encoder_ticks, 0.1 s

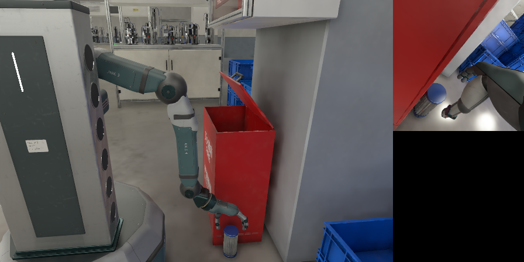R joints 99 99 78 -46 6, -10 -535 171, 3 -21 -98, -24 -95 20, 84, tips 15 -2 124, 21 96 125, 4 96 125. Torso joints 307. Camera -716 -330 838, 93 -9 -36, -10 -99 0
3180,3171,2941,1526,2115,84,15,-2,124,21,96,125,4,96,125,307

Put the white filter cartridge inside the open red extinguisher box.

3172,3181,2918,1549,2118,84,15,-3,125,21,96,125,4,96,125,307
